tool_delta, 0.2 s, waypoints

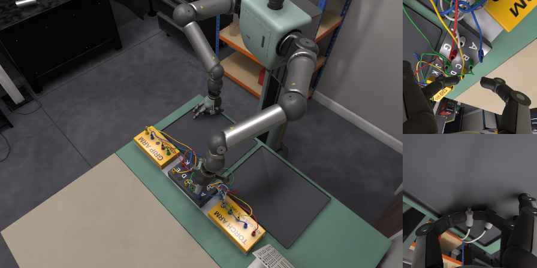R 34 1267 1056, -7 100 0, -99 -7 -7, 7, tips 0 -14 126, 23 91 138, 0 11 129, -23 90 138. L -30 1133 574, -26 96 12, -29 4 -96, 36, tips 0 28 129, 23 -103 129, 0 -26 130, -23 -102 129. Base. Camera 1271, -1 81 59, 100 1 0

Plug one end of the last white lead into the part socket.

R500500484502500500493t500515491i500493504m500477484r500493504 L500500500500500500499t500500500i500500500m500500500r500499499 B500500500
